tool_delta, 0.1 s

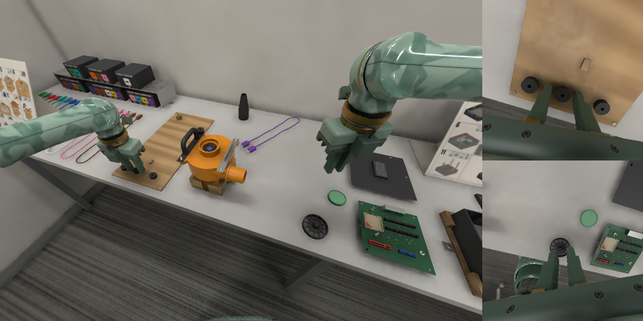R 210 310 262, 2 100 0, 99 -2 17, 14. L -353 464 384, -1 100 0, 98 1 -20, 33. Base. Head 0 48. Camera 1291, 0 74 67, 100 0 0

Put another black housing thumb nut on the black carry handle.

R500500500 L499500504500500500500 B500500500
